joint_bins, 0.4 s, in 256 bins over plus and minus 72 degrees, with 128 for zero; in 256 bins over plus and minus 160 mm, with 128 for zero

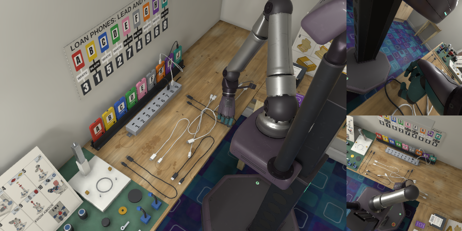R joints 45 52 24 122 -2 42 -149, 278 -44 23, 0 0 -100, -59 81 0, 8, tips 17 31 106, 18 63 108, 6 43 74, -10 40 66, -22 39 60. Torso joints 685. Base. Camera -175 811 1168, 45 -47 -76, -72 -69 0

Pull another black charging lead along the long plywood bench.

128 129 128 127 128 128 128 20 128 128 128 128 128 128 128 128 128 128 128 128 128 128 128 128 128 128 128
